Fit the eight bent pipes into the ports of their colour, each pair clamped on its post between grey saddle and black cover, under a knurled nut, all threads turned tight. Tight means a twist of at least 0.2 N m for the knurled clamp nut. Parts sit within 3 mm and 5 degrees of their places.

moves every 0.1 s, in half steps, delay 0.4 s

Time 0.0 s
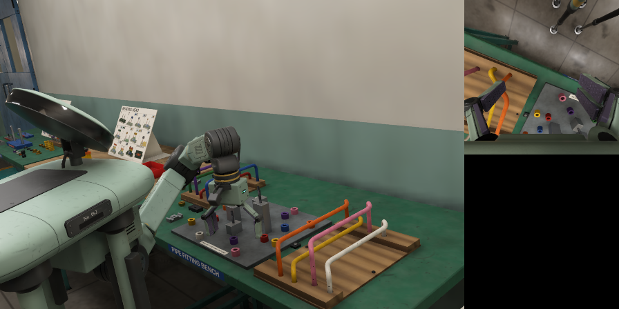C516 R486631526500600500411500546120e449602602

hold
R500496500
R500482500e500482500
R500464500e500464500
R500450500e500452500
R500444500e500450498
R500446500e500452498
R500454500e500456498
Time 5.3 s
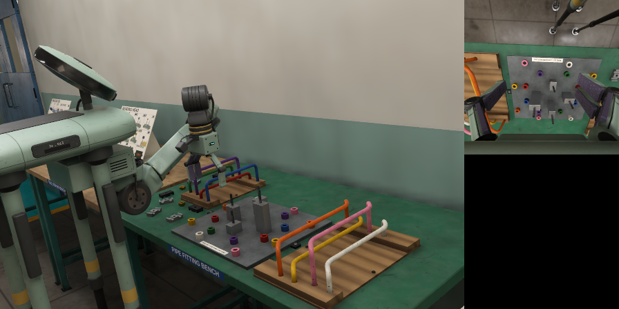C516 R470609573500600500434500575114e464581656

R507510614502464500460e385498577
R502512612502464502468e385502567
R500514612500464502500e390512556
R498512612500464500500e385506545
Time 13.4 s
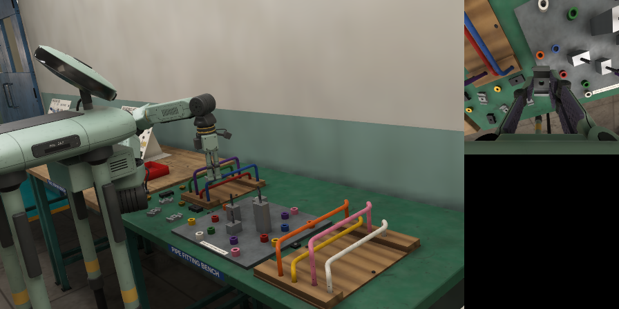C516 R468626640499600501535501406027e394582688

R534516389498474500500e628510468
R532526397498476498500e620518463
R524534424498482498500e586516467
R514540451498490498500e559524482
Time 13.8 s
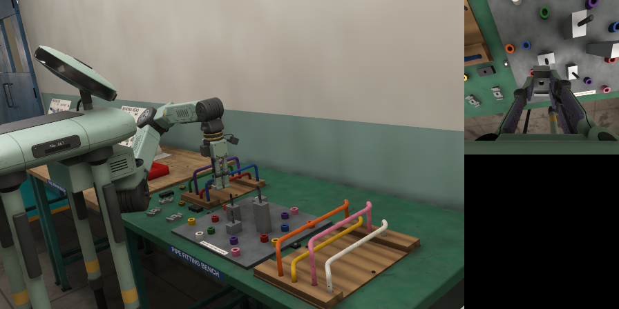C516 R475627617499600501551501414027e421583686

R506536475e538532495
R503526492500498500500e524534504
R502514500500498500500e512522503
hold
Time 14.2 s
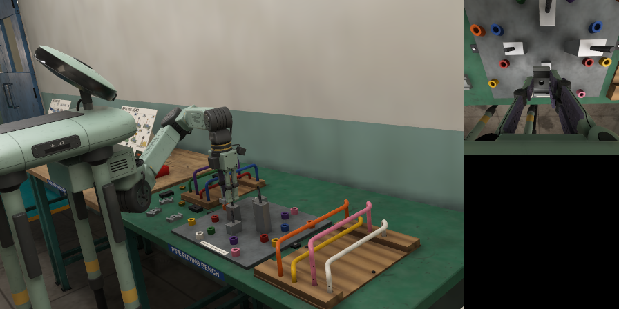C516 R481632601499600501562501421027e438584680

hold
hold
R500502500
R500506500
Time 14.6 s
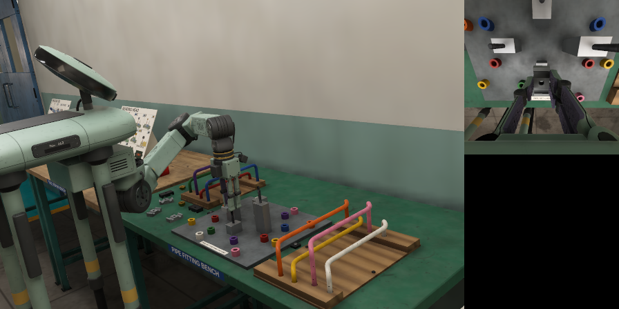C516 R481637599500600500563500422027e444590680

R502510500
R502512500
R500512500
R500512500
R500512500
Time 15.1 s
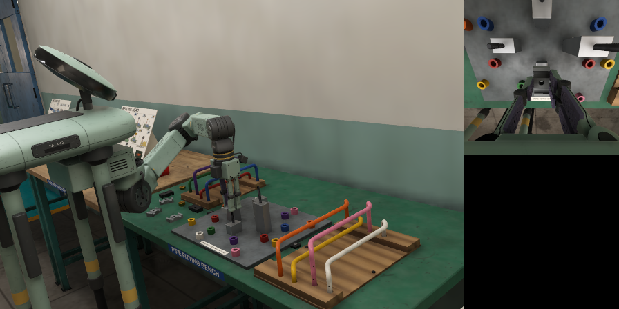C516 R481638599500600500563500422027e444591680

R500512500
R500512500
R500512502
R500512500
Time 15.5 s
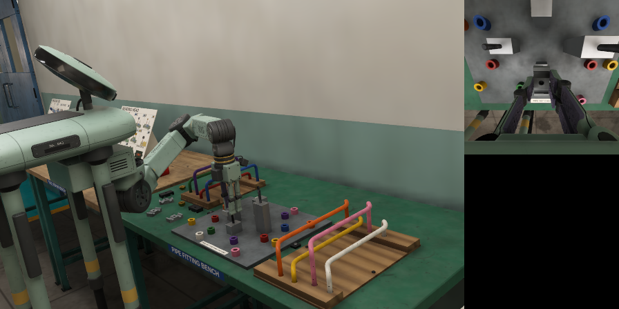C516 R481641599500600500563500422027e444591680

R500512500
R500512500
R500512500
R500512500
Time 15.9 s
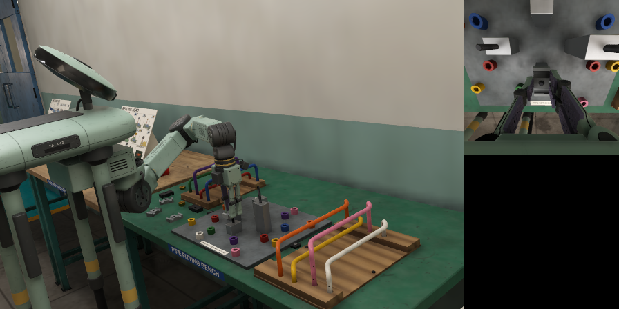C516 R481643599500600500563500422027e444592681

R500512500
R500512500
R500512500
R500512500
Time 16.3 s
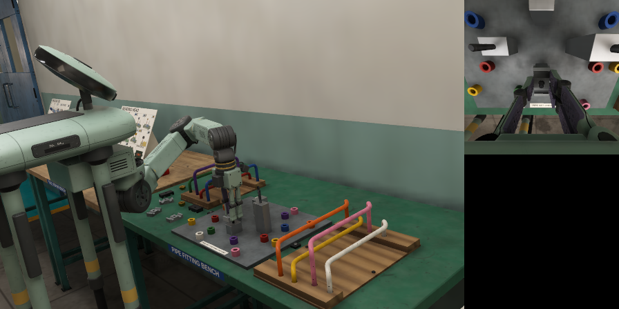C516 R481646599500600500563500422027e445593681

R500512500
R500510500
R500508500
R500508500
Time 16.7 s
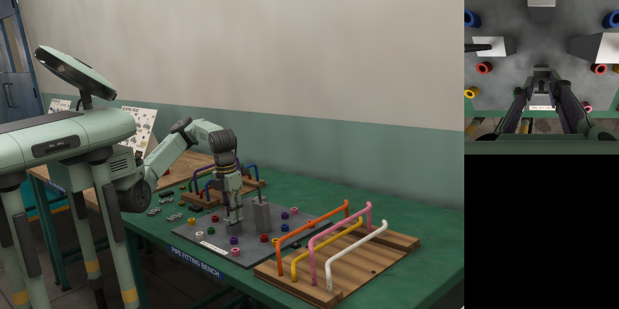C516 R481649599500600500563500422027e445594681

R500500500
hold
hold
hold
hold
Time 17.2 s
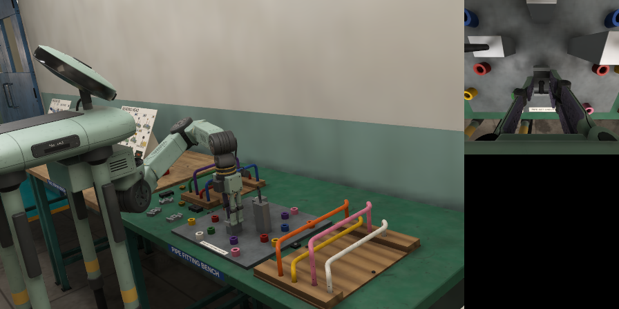C516 R481649599500600500563500422027e445595682

hold
R500500500500500500510
hold
hold
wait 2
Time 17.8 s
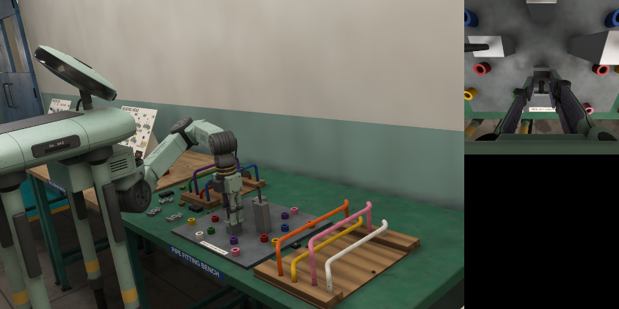C516 R481649599500600500563500422027e445595682

hold
R500488500
R500472500
R500446500
R500428502500500500489
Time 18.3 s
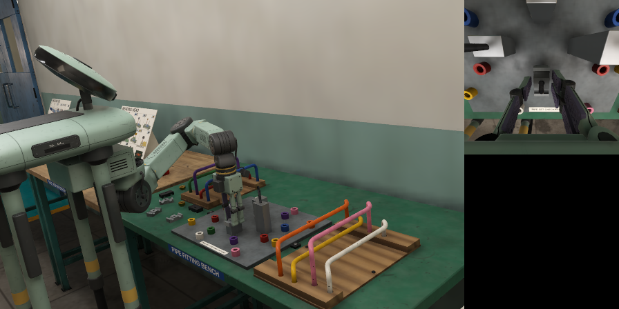C516 R481649599500600500563500422037e445595682

R497424516
R495432535
R489444567e452508530
R487454593
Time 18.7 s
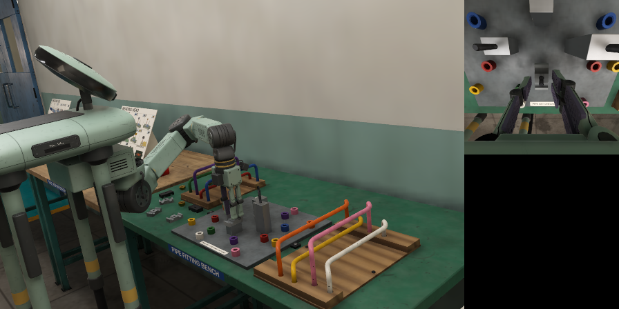C516 R481642599500600500563500422037e444592681

R484466608e411514545
R482474614e397504538
R482480614e390496528
R481484618e393500522
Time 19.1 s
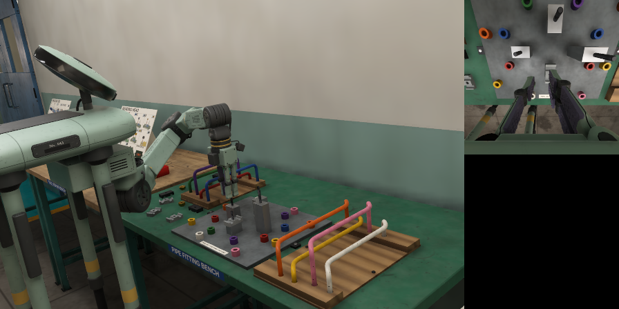C516 R480628609500600500563500422026e437589683

R483486616e399496514
R483488616e404492505
R483488618e403478493
R482488614e423490494
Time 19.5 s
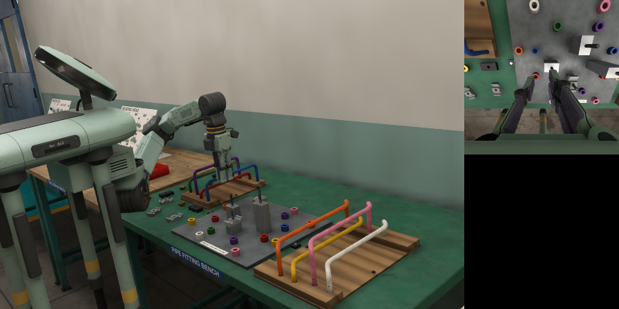C516 R476623632500600499563499422026e417591691

R482490614e435494493
R483496616e443496492
R482504614e456506495
R482514610e462506495
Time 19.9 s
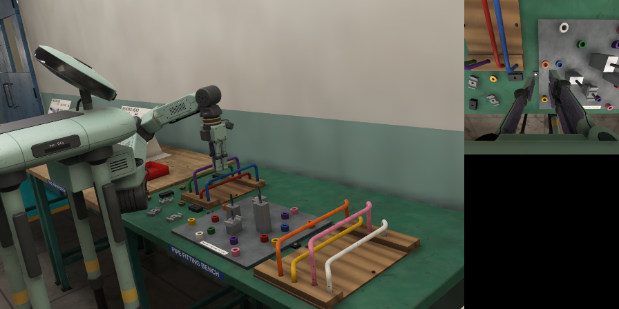C516 R471620659500600499563500422026e393589692

R487528591e465500493
R491542567e474506498
R497564538
R499578514
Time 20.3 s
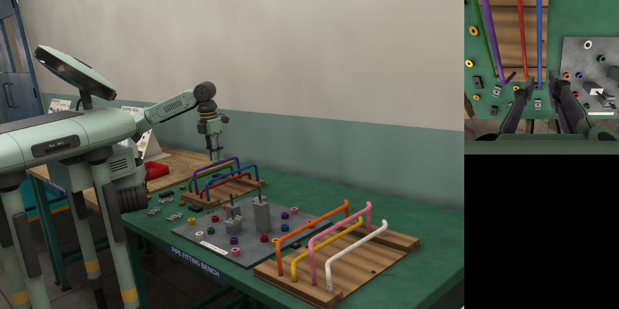C516 R467620679500600499563499422026e385590691

R500578502
R500564498
R500546498
R502530500
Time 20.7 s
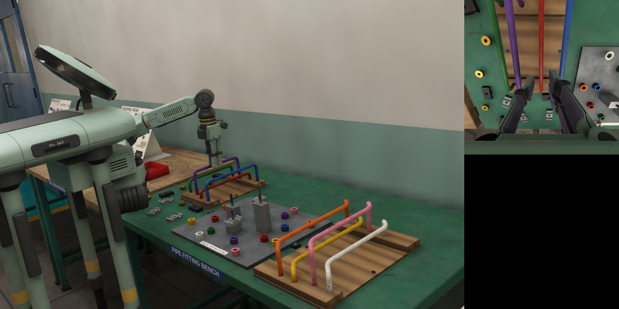C516 R465630691500600499563500422026e379592691

hold
R500504500
hold
hold
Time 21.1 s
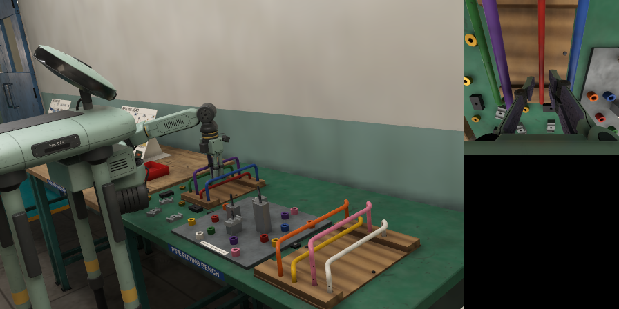C516 R465642691500600500563500422026e377599692

R500508500
R500518500
R500528500
R500530498
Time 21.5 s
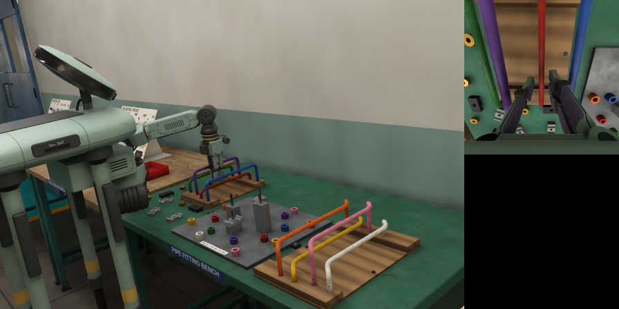C516 R465643691500600500563500422026e377599692

R498526498
R500516500
R500508500
hold
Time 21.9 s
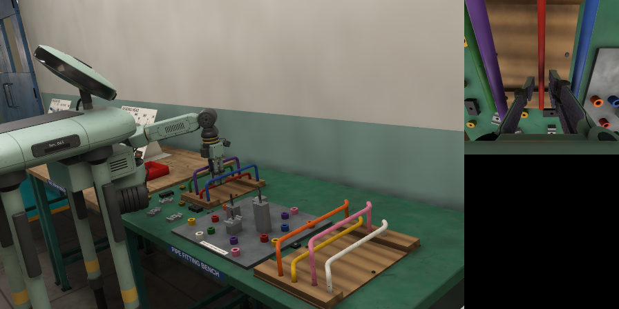C516 R465648691500600500563500422026e376602693

hold
R500500500500500500474
hold
hold
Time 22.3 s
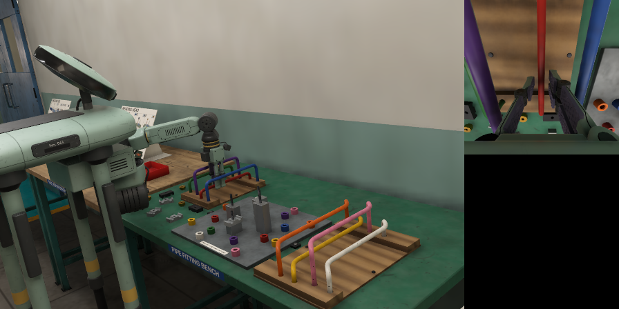C516 R465650691500600500563500422026e376603693

hold
hold
hold
hold
hold
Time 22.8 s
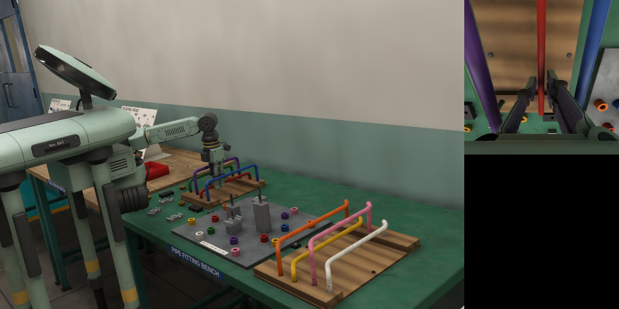C516 R465651691500600500563500422015e376603693

hold
hold
R500486500
R500470500
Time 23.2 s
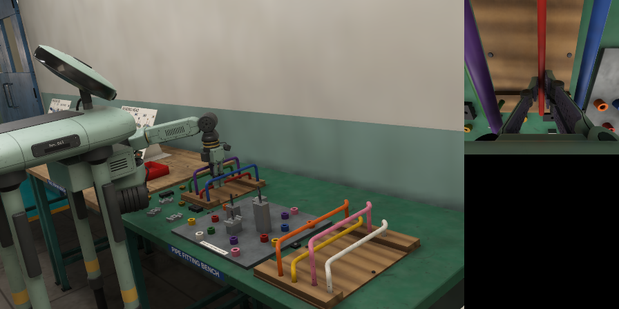C516 R465651691500600500563500422011e376603693

R500452500
R500436500
R502420494500504500500
R503406486500508500500
R504408476500514500500
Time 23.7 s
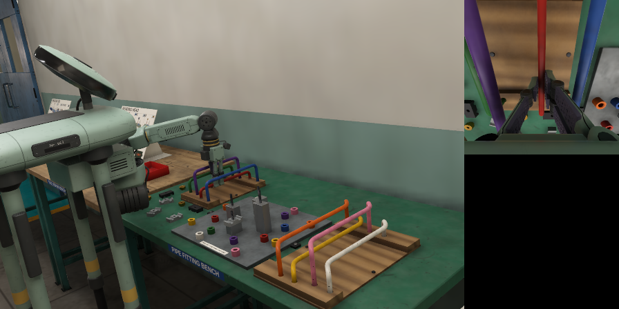C516 R465648691500600500563500422011e376602693

R505414465500518500500
R506426451500526500500
R508438441500532500500
R509452435500536500500
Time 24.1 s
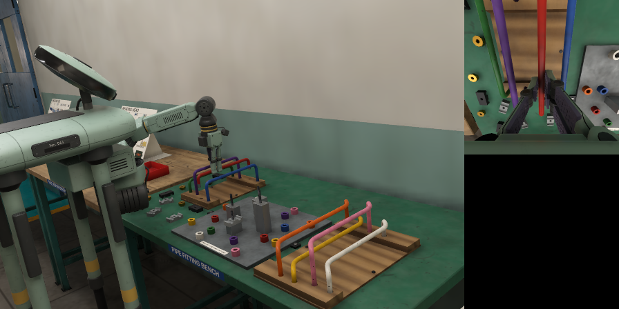C516 R466630689500600500560500420011e379592690

R509462429500538500500
R509474427500540500500
R511480427500540500500e538498503
R511488429500540500500
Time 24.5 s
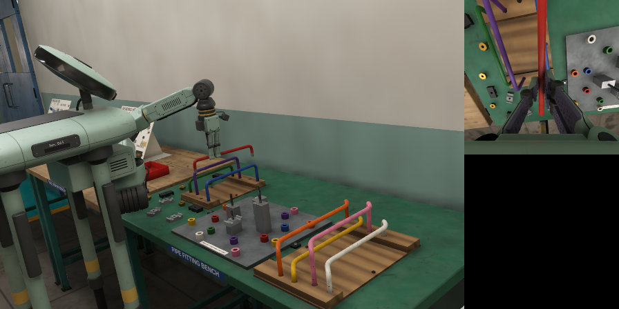C516 R467617680500600500546500411011e383587689

R511494427498540500500
R511498429498540500500
R511500427498540500500
R511500427500540500500
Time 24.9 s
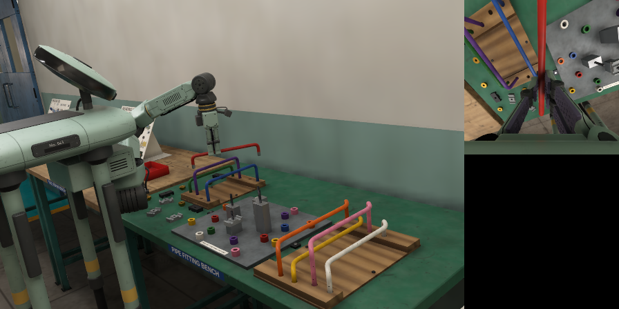C516 R469610666500600501520501402011e389584689

R509500429500540500500
R509502427498540500500
R511502427498540500500
R511502427498540500500
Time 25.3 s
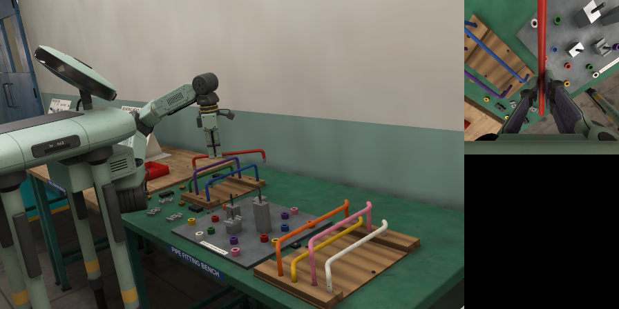C516 R472610649500600500487500401011e401584689

R509500427500540498500
R509500429500538498500
R511502429498538500500
R509510435498536500500
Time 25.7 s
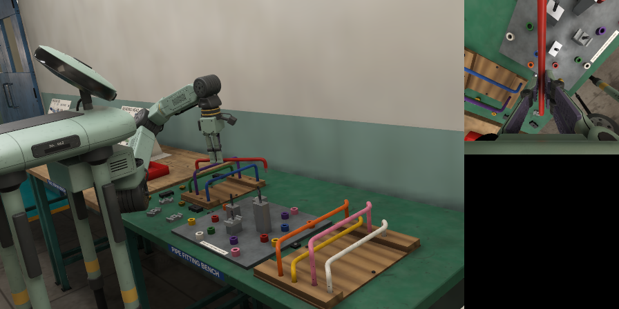C516 R474610636499600500462500407011e409583688

R508524443498532500500
R507554455500526498500
R506584467500520500500
R502600480498512500500
